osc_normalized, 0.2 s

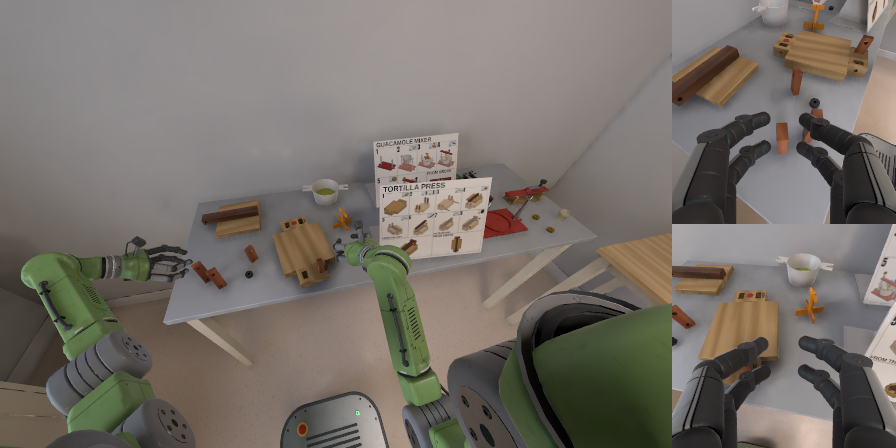R 529 -149 179, 77 14 -62, 17 -99 0, 32, tips 18 -24 146, 18 24 146, -18 24 146, -18 -24 147. L 599 373 146, 38 -67 -64, -87 -50 0, 30, tips 18 23 147, 18 -23 147, -18 -23 147, -18 23 147. Base. Camera 111 -16 751, 66 -15 -74, -22 -98 0

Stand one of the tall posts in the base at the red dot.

[0.000, 0.000, 0.000, 0.000, 0.000, 0.000, 0.49, 0.000, 0.000, 0.000, 0.000, 0.000, 0.000, 0.000, 0.000, 0.000, 0.000, 0.000, 0.000, 0.029, -0.043, -0.084, -0.001, 0.001, 0.071, 0.53, 0.000, 0.000, 0.000, 0.000, 0.000, 0.000, 0.000, 0.000, 0.000, 0.000, 0.000, 0.000, 0.000, 0.000, 0.000]
